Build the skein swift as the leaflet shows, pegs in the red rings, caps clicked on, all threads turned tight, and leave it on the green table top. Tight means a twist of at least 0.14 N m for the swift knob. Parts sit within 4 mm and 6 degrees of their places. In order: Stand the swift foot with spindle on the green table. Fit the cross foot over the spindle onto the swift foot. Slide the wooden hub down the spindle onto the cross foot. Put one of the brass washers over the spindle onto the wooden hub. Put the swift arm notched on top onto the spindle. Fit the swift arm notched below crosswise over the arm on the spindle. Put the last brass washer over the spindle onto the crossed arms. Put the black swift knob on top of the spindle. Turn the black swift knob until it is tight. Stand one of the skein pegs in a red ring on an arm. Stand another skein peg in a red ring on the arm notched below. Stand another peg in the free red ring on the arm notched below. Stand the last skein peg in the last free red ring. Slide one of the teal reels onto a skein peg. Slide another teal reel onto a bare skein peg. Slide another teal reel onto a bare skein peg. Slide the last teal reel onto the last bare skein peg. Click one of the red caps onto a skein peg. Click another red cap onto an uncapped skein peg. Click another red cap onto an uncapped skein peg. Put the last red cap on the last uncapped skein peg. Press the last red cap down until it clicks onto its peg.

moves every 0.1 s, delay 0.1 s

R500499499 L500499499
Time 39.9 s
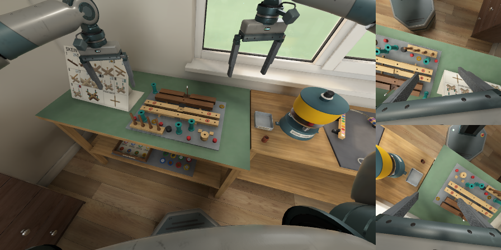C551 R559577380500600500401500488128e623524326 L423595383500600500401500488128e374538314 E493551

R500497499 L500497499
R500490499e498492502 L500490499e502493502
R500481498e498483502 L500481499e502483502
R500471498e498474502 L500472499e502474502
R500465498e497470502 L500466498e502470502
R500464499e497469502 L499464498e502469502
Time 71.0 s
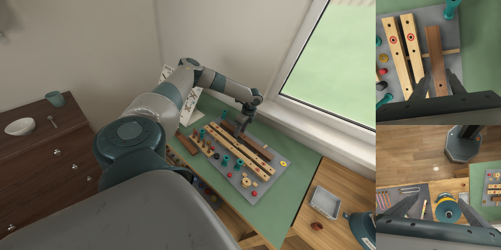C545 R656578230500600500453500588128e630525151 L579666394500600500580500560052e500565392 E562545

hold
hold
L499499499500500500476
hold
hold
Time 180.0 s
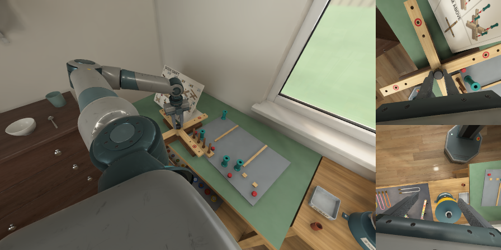C545 R657579231500600500453500588128e630526151 L485653398500600500596500529031e409558372 E562545

L499499500500569500500
L499499500500566500500
L499499499500554500500e503499502
L500499499500541500500
L500499499500530500500
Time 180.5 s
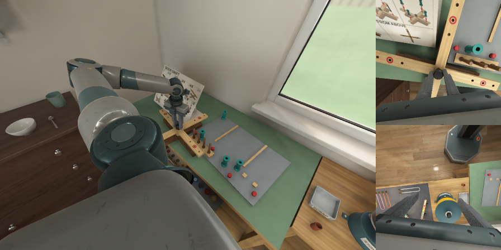C545 R657579231500600500453500588128e630526151 L485653398500600499581500441031e409558372 E562545

L500499499500525500500
L500499499500523500500
L500499499500522500500
L500499499500516500500
L500499499500509500510
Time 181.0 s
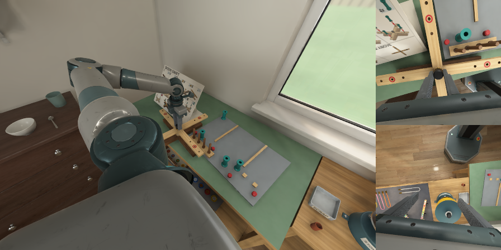C545 R657579231500600500453500588128e630526151 L485653398500600499553500415031e409557373 E562545

hold
hold
hold
hold
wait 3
L499499499501478500500e499504499
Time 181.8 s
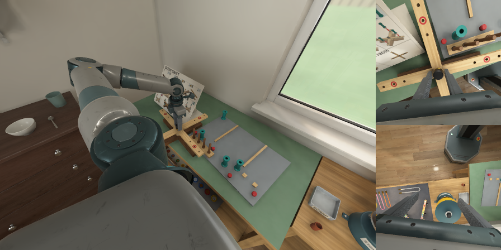C545 R657579231500600500453500588128e630526151 L485653398500600499546500411041e410557373 E562545

L499499499501457500500
L499499499500439500500
L500498499500433499500e501503500
L500498499500432500500
L500499499500431500500
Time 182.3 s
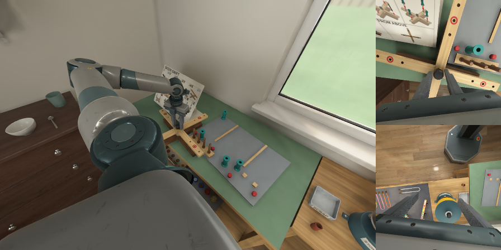C545 R657579231500600500453500588128e630526151 L485653399500600500590500457041e409558372 E562545

L500499499500431500500e500503500
L500499499501431500500
L500499499501431500500
L499498498500431500500e501503500
L499499498500431500500
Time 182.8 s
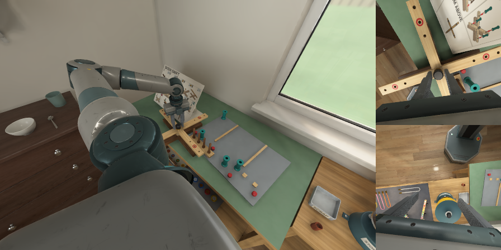C545 R657578231500600500453500588128e630526151 L485653399500600500587500549041e409559372 E562545

L499499499500431500500e501506500
L499499499500431500500
L500499499500431500500
L500499499500431500500e502504501
L500499499500431500500
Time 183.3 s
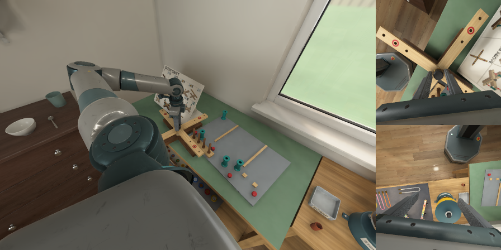C545 R657579231500600500453500588128e630526151 L485653398500600500509500600041e408560372 E562545

L500498499500431500500
L499498499500431500500e500503500
L499498499500431500500
L499499499500431500500
L499499499500431500500e502503501
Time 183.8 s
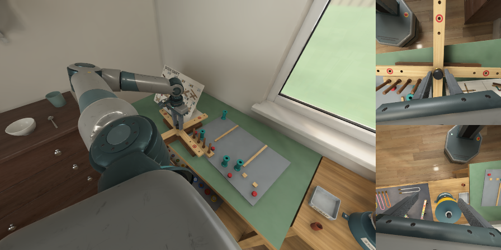C545 R657579231500600500453500588128e630526151 L485652399500600500423500564041e408561371 E562545

L500499499500431500500
L500499499500431500500e501506500
L500499499500431500500
L500499499501431500500
L499499498500431500500e500502500
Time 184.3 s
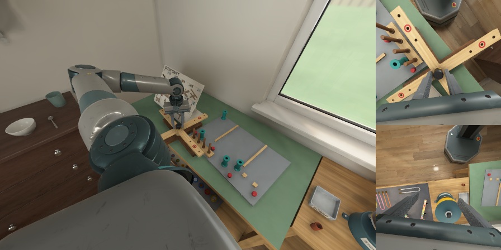C545 R657579231500600500453500588128e630526151 L485653399500600500404500474041e408563371 E562545

L500499498500431500500
L500498499500431500500e500504500
L500498499501431500500
L499498499501435500500e500506499
L499499499500452500500
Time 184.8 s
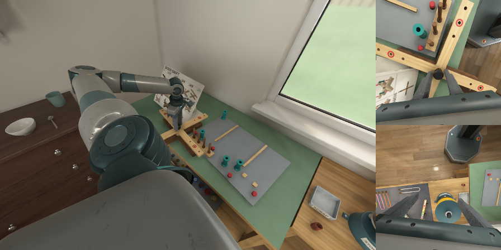C545 R657578231500600500453500588128e630526151 L485652399500600500467500406041e408563371 E562545

hold
hold
L500499499500497500478
hold
L500499498501500500500
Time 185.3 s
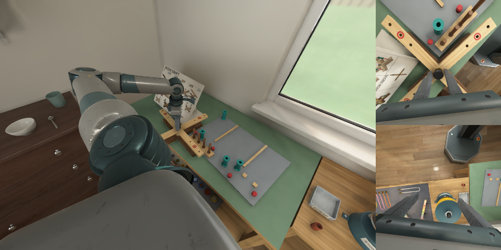C545 R657579231500600500453500588128e630526151 L485653399500600499499499400031e408565371 E562545

hold
hold
hold
L500500499500508500500
L500502499500516500500
L500503499500522500500
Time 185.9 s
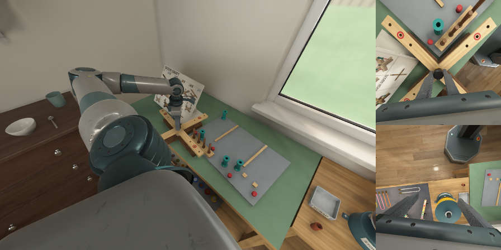C545 R657579231500600500453500588128e630526151 L485653398500600500497500400031e408565371 E562545

L500504499500527500500
L499505499500540500500e502499502
L499505499500555500500e500498501
L499505499500566500500e501500501
L499505499500571500500
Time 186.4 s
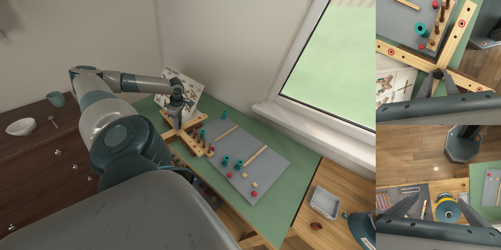C545 R657579231500600500453500588128e631526152 L486653399499600500454500411031e408563372 E562545

L499505499500573500500
L499505498500573500500e502496502
L499505498500573500500e503498502
L499505498500573500500e501499501
L499505498499574500500e502497502
